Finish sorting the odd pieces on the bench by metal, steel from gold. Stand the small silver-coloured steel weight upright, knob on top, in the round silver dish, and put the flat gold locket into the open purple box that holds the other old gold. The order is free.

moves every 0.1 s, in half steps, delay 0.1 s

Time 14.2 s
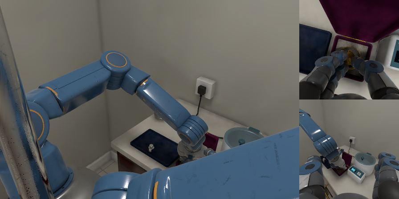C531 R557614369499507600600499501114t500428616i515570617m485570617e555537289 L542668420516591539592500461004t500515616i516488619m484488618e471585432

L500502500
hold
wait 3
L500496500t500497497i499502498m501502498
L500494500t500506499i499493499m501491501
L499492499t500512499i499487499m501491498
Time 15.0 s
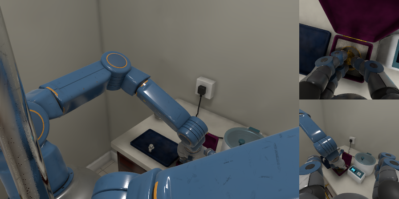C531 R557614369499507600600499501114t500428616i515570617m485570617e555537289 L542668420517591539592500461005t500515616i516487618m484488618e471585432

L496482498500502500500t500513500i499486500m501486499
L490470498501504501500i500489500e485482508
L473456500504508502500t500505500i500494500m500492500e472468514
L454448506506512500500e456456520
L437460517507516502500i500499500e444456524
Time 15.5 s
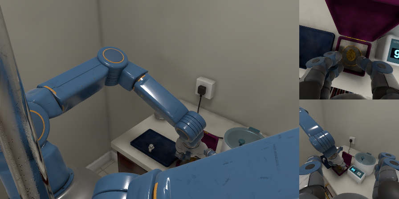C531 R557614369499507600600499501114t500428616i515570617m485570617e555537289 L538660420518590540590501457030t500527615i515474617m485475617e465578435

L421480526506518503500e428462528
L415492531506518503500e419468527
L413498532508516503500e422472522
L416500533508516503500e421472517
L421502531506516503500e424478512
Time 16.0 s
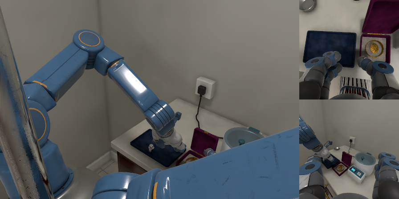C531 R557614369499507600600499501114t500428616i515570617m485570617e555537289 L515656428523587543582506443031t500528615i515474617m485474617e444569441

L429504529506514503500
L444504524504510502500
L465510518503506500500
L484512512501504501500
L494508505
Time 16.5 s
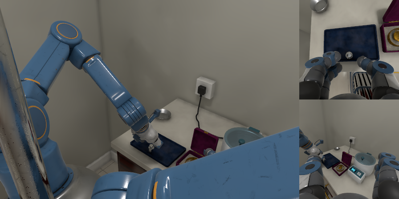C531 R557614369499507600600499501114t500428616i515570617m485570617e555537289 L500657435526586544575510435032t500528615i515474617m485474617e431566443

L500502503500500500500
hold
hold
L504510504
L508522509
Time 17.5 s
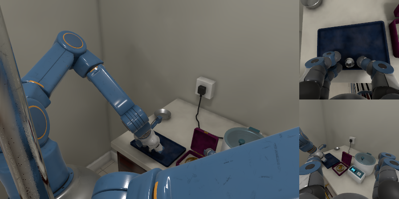C531 R557614369499507600600499501114t500428616i515570617m485570617e555537289 L503668439526586543575510434032t500528615i515474617m485474617e434575444

L503514503
hold
hold
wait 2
L499500499t500498500i500503500m500502500
Lt500493500i500505500m500508500
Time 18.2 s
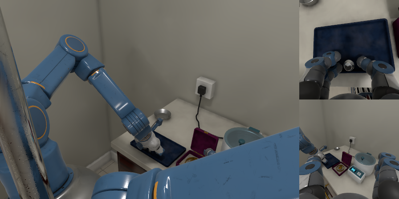C531 R557614369499507600600499501114t500428616i515570617m485570617e555537289 L504670439526586543575510434030t500527615i515475617m485474617e435576445

Lt500490500m500510500
Lt500496500i500505500m500505500
Lt500496500i500505500m500505500
Lt500501500m500501500
Lt500497499i500502499m500503499
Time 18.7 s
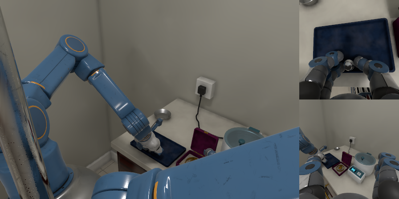C531 R557614369499507600600499501114t500428616i515570617m485570617e555537289 L503670439526586543575510434018t500521616i515481618m485480618e435577445

Lt500494497i500504497m500506497
L500498500t500491496i500505497m500508496
L500488500t500492496
L500476500501498501500m501508496
L501462507i500502499m503509496
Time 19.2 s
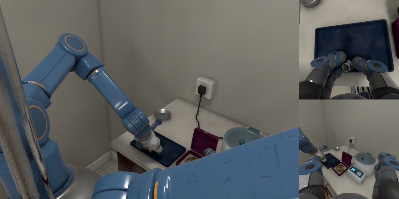C531 R557614369499507600600499501114t500428616i515570617m485570617e555537289 L504668439526586544575511435012t500517614i515485615m482481617e435574444

L503452521501496501500
L509458549501494504500t500495498e493464493
L516472574501494504500e496480496
L517484587501494504500e499492499
L517490590501494504500i500501500m504510495
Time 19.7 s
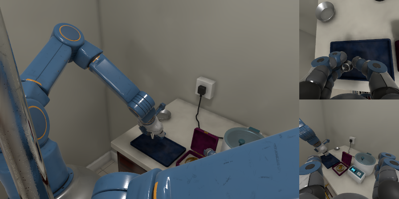C531 R557614369499507600600499501114t500428616i515570617m485570617e555537289 L507659455520586546578514439011t500517614i515486614m482481618e434567443

L515496591501494504500
L515498591501494504500
L515498591503494503500
L518498592503496503500m505511495e518526502
L517500590503496503500e521532502
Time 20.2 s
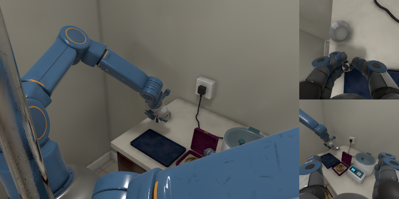C531 R557614369499507600600499501114t500428616i515570617m485570617e555537289 L512658481514587548580518443011t500517614i515487614m483481618e439571443

L516500586503494503500e528536501
L513502574
L510506559501496501500
L505510536
L502514514
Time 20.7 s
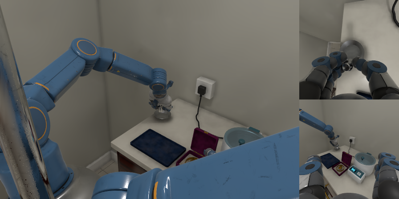C531 R557614369499507600600499501114t500428616i515570617m485570617e555537289 L515660499511586549582520447011t500517615i515487614m483481618e446580443

L500510506501500501500
Lm506511494
hold
hold
L499498499
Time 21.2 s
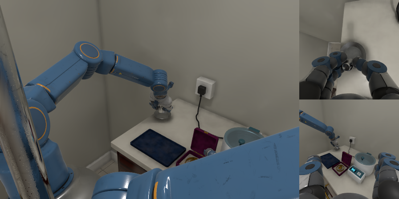C531 R557614369499507600600499501114t500428616i515570617m485570617e555537289 L515662500510586550582521447011t500517615i515487614m484481618e447581443

hold
L499498499
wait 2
L508502509
L516508518
L518520516
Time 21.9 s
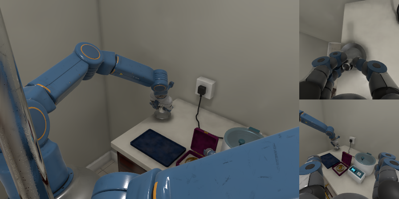C531 R557614369499507600600499501114t500428616i515570617m485570617e555537289 L517663502510586550582521447011t500518615i515487614m484481618e449583442

L514528512
L507528507
L501524501
L499520499
L499514499
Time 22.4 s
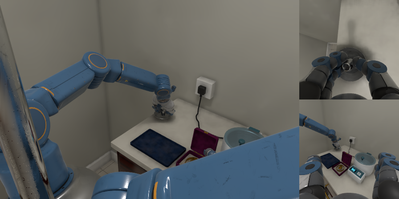C531 R557614369499507600600499501114t500428616i515570617m485570617e555537289 L519670503510586549582521447011t500518615i515487614m484481618e453590441

L500506500t499495498m506512494
hold
hold
Lt500497499m502506497
L500498500t500500499m499500500
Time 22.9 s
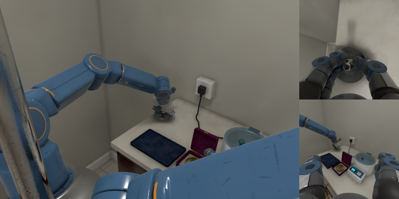C531 R557614369499507600600499501114t500428616i515570617m485570617e555537289 L519671504510586550582521447012t500518615i515487614m485481618e453591441

L500496500t500501500i500499500m500499500
L500492500t500502499i500498500m500499499
L500484497t500502500i500497500m501498499
L499474493t500503500i500496501m501497500
L496460487t500509501i500489502m501491500
L495448483500496497500t500514501i500483503m500487500
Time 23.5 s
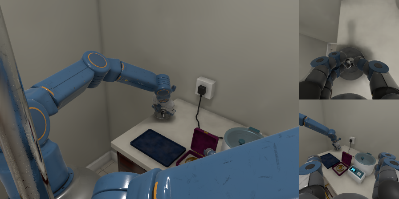C531 R557614369499507600600499501114t500428616i515570617m485570617e555537289 L519665502510586550582521447020t500522615i515483615m485477618e451586442

L493442474499488493500t500513500i500484502
L492440464499480487500t500509500i500488501
L492446461499476484500t500505500i500493501
L492456461499474484500i500496500
L493462463499472484500e479468498
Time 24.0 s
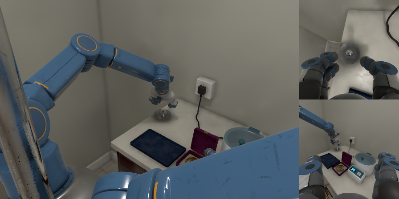C531 R557614369499507600600499501114t500428616i515570617m485570617e555537289 L517651494511585551591512461046t500535616i515468617m484466618e444571442

L493466466499474484500i500498500
L491474473499478487500
L494480481499486490500
L499490490499492496500
L500496497
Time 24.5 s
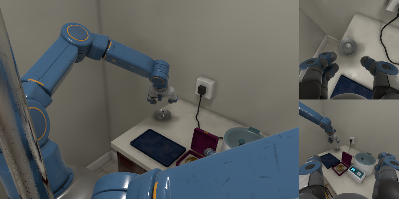C531 R557614369499507600600499501114t500428616i515570617m485570617e555537289 L515644487511584553598500479047t500536616i515466617m484465618e441566441

L501500499500500500500
hold
hold
hold
hold
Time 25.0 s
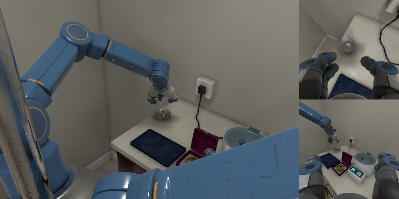C531 R557614369499507600600499501114t500428616i515570617m485570617e555537289 L515643486511584553598500480048t500536616i515466617m484465618e441566441

hold
hold
hold
hold
hold
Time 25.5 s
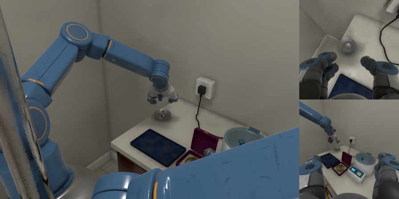C531 R557614369499507600600499501114t500428616i515570617m485570617e555537289 L515644486511584553598500480048t500536616i515466617m484465618e441566441

done
